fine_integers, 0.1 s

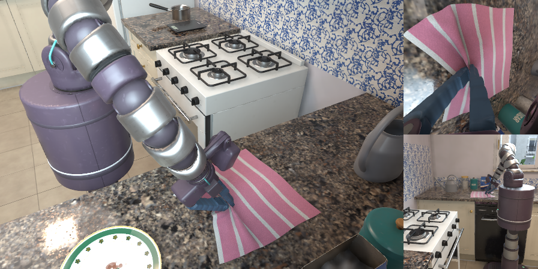R 270 -498 922, 47 5 -88, 87 8 48, 2. Camera -20 -917 1542, 36 70 -61, 88 -47 -1
26953,-49764,92169,18595,20448,5264,215

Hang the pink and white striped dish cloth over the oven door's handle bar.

26919,-49850,91925,18623,20460,5195,0
